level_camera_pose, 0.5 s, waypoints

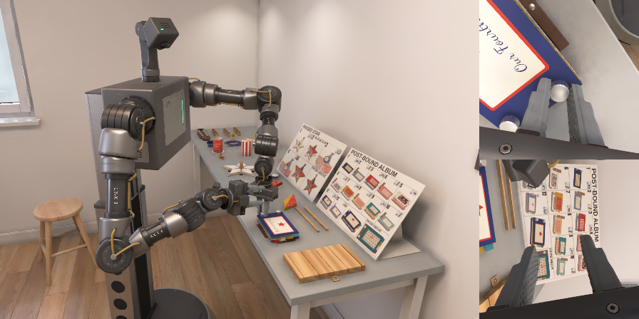R 76 535 1109, 83 16 54, 8 -98 17, 43. L 101 690 1272, 0 100 0, -81 0 58, 19. Base. Camera 731, 0 34 94, 100 -1 0
R519634527583516554508402517043 L525672568500600500419500558019 B500500500

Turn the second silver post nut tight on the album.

L525672568500600500424500565000
